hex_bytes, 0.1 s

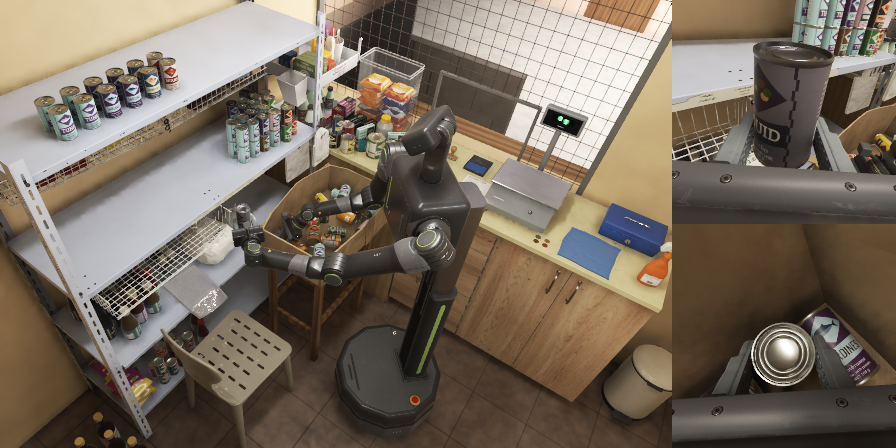R -138 1631 1503, -59 77 -24, -38 0 93, 52. L -253 1298 1305, -31 14 94, 95 0 31, 52. Camera 2436, 5 70 71, 100 -7 0

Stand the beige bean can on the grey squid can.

8058088038008008009CE8008008008008008009CE
